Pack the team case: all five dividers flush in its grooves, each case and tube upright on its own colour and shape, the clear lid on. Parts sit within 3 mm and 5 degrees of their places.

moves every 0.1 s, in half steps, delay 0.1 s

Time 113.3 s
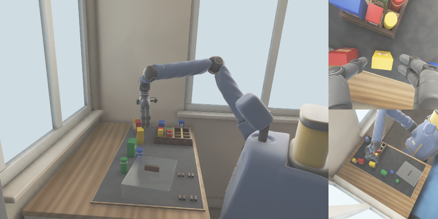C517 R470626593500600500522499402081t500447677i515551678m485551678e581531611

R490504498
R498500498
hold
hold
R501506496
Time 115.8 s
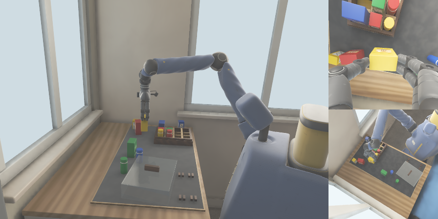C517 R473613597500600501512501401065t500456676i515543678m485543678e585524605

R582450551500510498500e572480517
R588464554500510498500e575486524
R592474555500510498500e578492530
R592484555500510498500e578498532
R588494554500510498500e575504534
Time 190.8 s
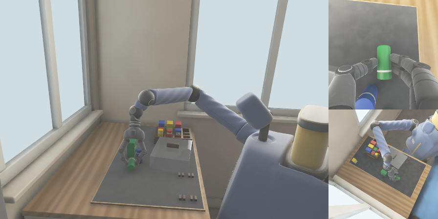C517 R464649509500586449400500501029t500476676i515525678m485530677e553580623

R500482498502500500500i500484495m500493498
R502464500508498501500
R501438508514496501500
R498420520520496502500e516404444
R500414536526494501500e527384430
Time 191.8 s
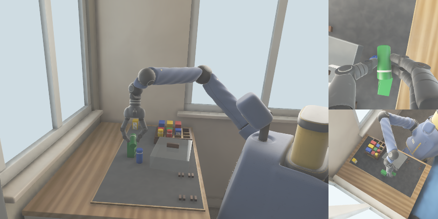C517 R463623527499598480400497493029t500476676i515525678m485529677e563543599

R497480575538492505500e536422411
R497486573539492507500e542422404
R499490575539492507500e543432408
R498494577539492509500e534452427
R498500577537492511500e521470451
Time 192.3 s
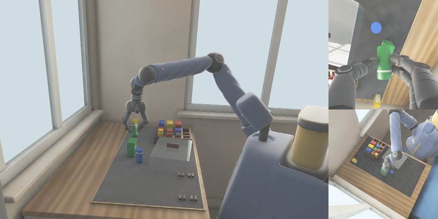C517 R462618549494599514401496485029t500476676i515525678m485529677e574522576

R499504575537492511500
R499504575537492511500
R498508577537492511500
R498514579536492513500
R500522581536492513500e502496488
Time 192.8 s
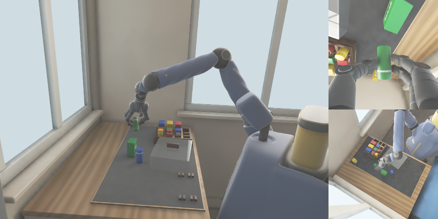C517 R461619571483588544403493475029t500476676i515525678m485529677e579517568

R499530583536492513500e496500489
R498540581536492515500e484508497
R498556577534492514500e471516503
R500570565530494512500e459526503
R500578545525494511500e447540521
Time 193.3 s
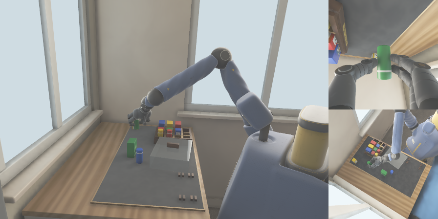C517 R460628595469567568406491466029t500476676i515525678m485529677e578517567

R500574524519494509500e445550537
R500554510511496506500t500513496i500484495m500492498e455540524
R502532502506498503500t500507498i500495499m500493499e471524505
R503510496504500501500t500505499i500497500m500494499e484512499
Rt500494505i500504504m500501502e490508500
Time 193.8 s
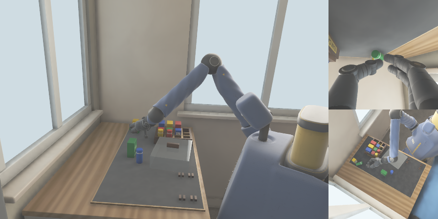C517 R460644603462554575408490461004t500489671i515509674m485522675e567525571

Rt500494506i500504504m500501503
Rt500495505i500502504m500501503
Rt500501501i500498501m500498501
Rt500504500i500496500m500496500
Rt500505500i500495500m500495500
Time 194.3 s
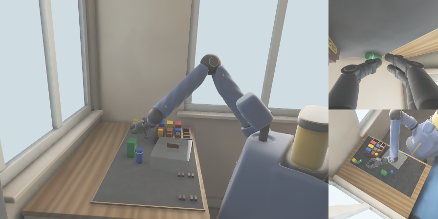C517 R460645602463554576408490461008t500486677i515512678m485520678e566526571

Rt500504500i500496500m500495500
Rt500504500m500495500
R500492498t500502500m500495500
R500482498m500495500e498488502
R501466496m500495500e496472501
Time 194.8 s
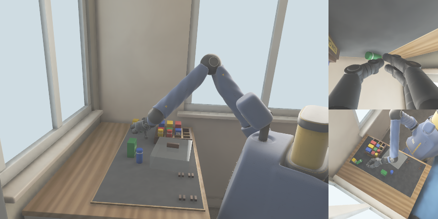C517 R460644602463554575408490461000t500491676i515507678m485514678e567526571

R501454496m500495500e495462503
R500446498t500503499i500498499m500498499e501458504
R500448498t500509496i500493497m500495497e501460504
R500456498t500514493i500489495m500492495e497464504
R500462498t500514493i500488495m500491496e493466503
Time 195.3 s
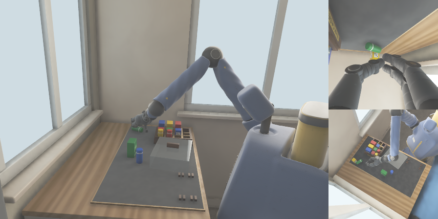C517 R460632602462554575408490461000t500493676i515506678m485508677e568515571

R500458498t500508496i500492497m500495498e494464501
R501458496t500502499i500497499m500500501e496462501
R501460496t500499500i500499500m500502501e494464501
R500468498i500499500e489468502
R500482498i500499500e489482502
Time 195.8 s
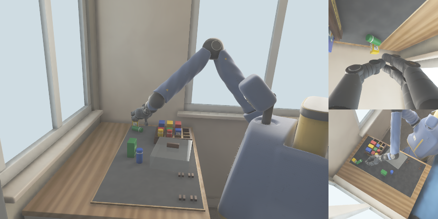C517 R460621602462554575408490461000t500494675i515506678m485508677e567504571

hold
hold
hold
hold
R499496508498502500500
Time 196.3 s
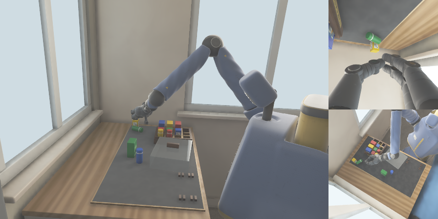C517 R460620603463554575408490461000t500493675i515506678m485508677e567501571

R496496522494504497500t500496501i500504500m500504501
R491496539487508494500t500483502i500516501m500516502
R488496555479512490500t500472501i500526500m500526501
R489496561474514489500i500522500
R489496559472514489500t500482499i500519499m500517499e507522562
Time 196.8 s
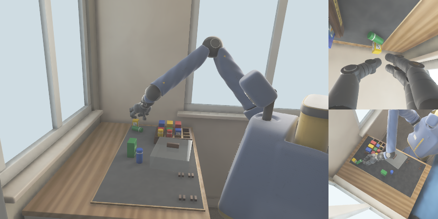C517 R458619611470563572406491468018t500479677i515518678m485521679e568503580

R488494555470516488500i500511500e503524553
R489498551469516490500t500495500
R489500549469516492500
R491502549469516492500
R491502549469516492500
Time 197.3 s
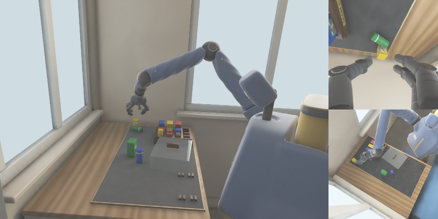C517 R455620626487583554401494485053t500461677i515537678m485538678e569510595

R491504549469518494500
R491506549470518497500
R491510549470516499500e478548535
R491518551468516498500
R491524551470516499500
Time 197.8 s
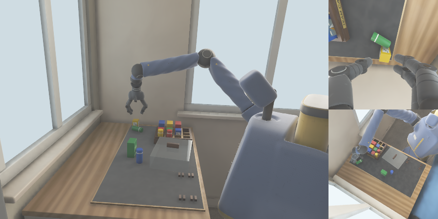C517 R453623640498596527400497502054t500461677i515537678m485538678e565521607

R492534545471514501500
R493542537475512502500
R498536522484510501500
R501524508492506501500
R502508498
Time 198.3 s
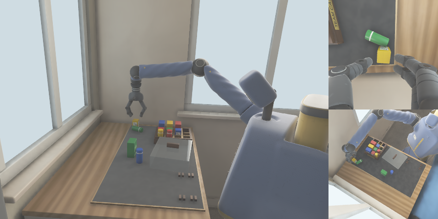C517 R451633651500600502401500515054t500461677i515537678m485538678e560536616

R501500496
R501496496500500500500
hold
R500498498
hold
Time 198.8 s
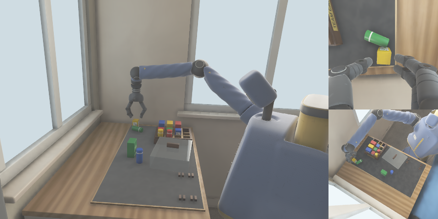C517 R451635651500600500401500516054t500461677i515537678m485538678e560538617

R499504494
R499514492
R499526494
R500534498
R500530498e494518509
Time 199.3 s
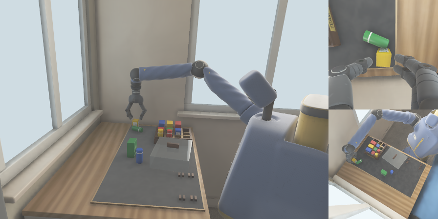C517 R451638651500600501401500516054t500461677i515537678m485538678e559539619

R500520498t500504500i500496500m500496500
R501506496t500505500i500495500
Rt500505500i500495500m500496500
Rt500505500i500495500m500496500
Rt500505500i500495500m500496500
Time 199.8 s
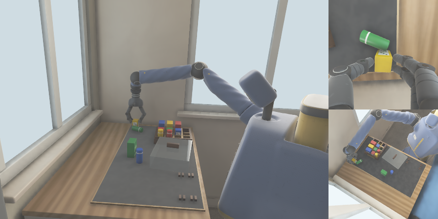C517 R451644650500600501401500516046t500465677i515533678m485534678e559541620

Rt500505500i500495500m500496500
Rt500501500i500499500m500496500
Rm500496501
Rt500506498i500495498m500497499
Rt500512496i500491497m500494498
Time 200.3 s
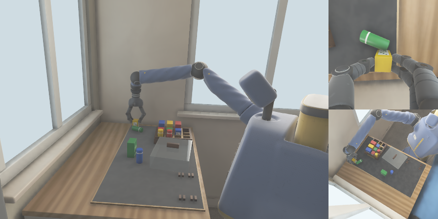C517 R451643651500600501401500516040t500468677i515530678m485530678e560541620

Rt500517495i500488497m500491497
Rm500490497
Ri500488497
Rt500514496
hold
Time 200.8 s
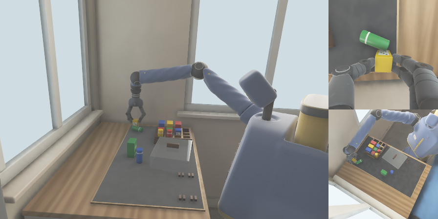C517 R451643651500600501401500516037t500470676i515529678m485530678e560541620

hold
hold
hold
R502496498
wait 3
R501484496
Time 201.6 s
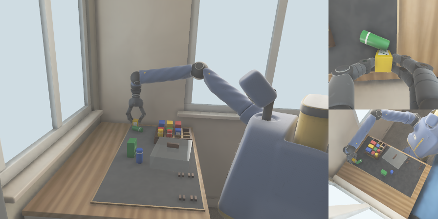C517 R451643651500600501401500516037t500470676i515529678m485530678e560541620

R501468496
R503442496500496500500
R505422495500492500500
R516406489500482500500
R532402481500472500500e522440465
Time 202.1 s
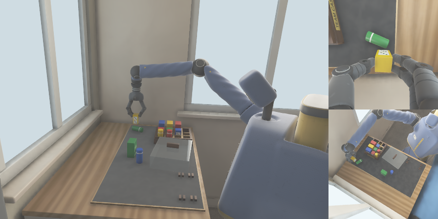C517 R452630650500600500401500512037t500470676i515529678m485530678e560536617

R554416473500466500500
R572436462500462500500
R587462457500456500500
R594482452500452498500e593448523
R596494450498448498500e592464531
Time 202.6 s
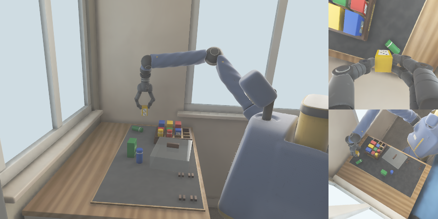C517 R470613642499600501403499475037t500470676i515529678m485530678e580517616

R599496449498446498500e592482541
R600498451498444498500e593484537
R598498451498444498500e589478522
R597498448498444498500e586490528
R599498449498444498500e587504538
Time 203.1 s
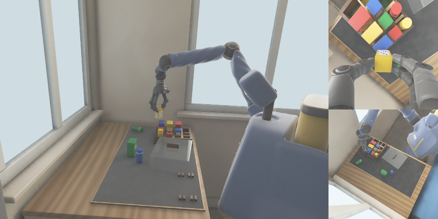C517 R497613629499600501429500430037t500470676i515529678m485530678e608508624

R598498453498446498500e586500530
R598498451498448498500e585494515
R599498449498452498500e586492509
R599498449498456498500e581510525
R594498452498462498500e574526538
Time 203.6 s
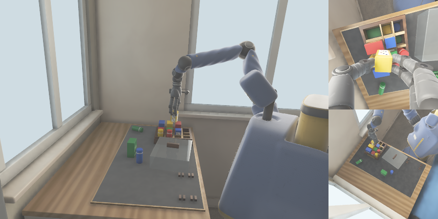C517 R525613615499600501471500404037t500470676i515529678m485530678e633506630

R585502458498468498500
R565514467498476498500
R543528475498484498500
R521550485498490498500
R505564495e487528526
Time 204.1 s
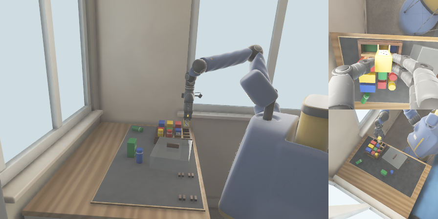C517 R543618607499600500495500400037t500470676i515529678m485530678e649511636

R500552498e486522520
R500530498e493516515
R503512496
hold
hold
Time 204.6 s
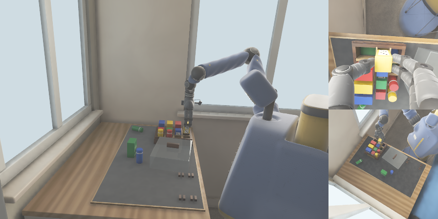C517 R543628607500600500496500400037t500470676i515529678m485530678e646516640

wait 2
R502502498
R502506498500502500500
R501510496
R501514496
R500522498
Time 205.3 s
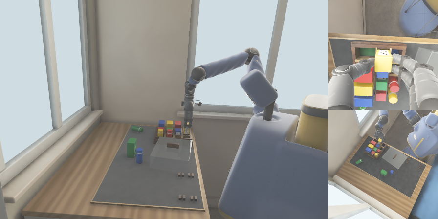C517 R543630607500600499495499400037t500470676i515529678m485530678e646517641

R500528498
R500532498
R501534496e490516512
R501526496e492512509
R501516496e497510508
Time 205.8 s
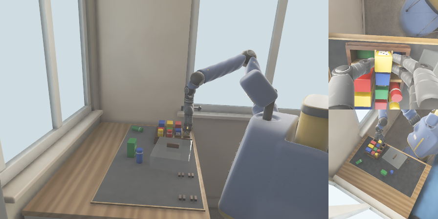C517 R543639607500600499495499400037t500470676i515529678m485530678e643520644

R500506498
hold
hold
Rt500510498i500491498m500492498
Rt500503499i500497499m500497499
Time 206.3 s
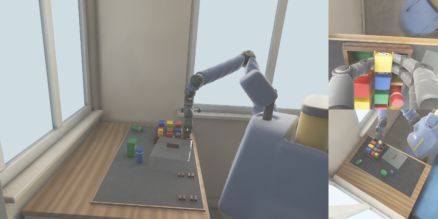C517 R544641607500600499495499400037t500470676i515529678m485530678e642521645

Rt500499500i500501500m500501500
Rt500498500i500502500m500502500
Rt500497500i500503500m500503500
Rt500496500i500504500m500504500
hold
Rt500497500i500503500
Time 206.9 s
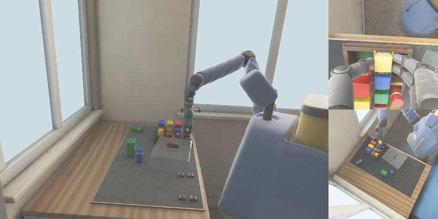C517 R544641607500600499495499400044t500466677i515533678m485533678e642521645

R500494498
R499486496
R495470493t500494500i500505500m500505500
R488450488t500486500i500514500m500514500
R475440479t500484500i500515500m500516500
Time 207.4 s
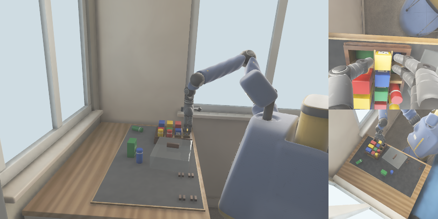C517 R543638606500600499495499400051t500463677i515536678m485536678e643520644

R455444466i500512500e465466467
R436454452e440466463
R423470443e421474465
R417486440500502500500e414484468
R418494438e410492468
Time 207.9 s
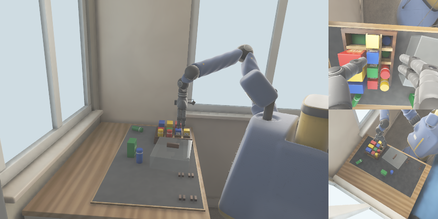C517 R529626596500600500495500400081t500447677i515551678m485551678e630511635

R418496438e412496468
R415496440e413498466
R416498438502502502500e413500462
R418498438e414504460
R418498438e416506456
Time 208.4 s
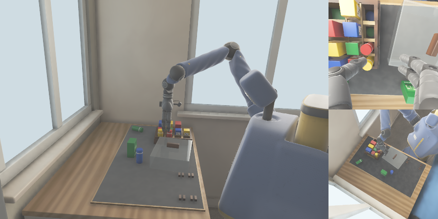C517 R505625580501600500493500400082t500447677i515551678m485551678e605508623

R416498438e419508455
R416498438500502502500e419508451
R418498438e420510449
R418500438e422514445
R418500438e423516441
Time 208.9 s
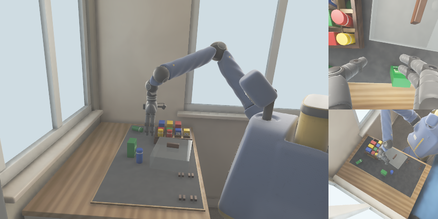C517 R482625563501600500492501400082t500447677i515551678m485551678e581509608

R419500441e427518440
R428502448e437518446
R443504457
R463504471500502502500
R479504482
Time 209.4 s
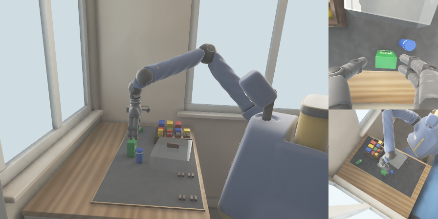C517 R461627549501600500492501400082t500447677i515551678m485551678e563513592

hold
R498498498
R500496498
hold
R500500498
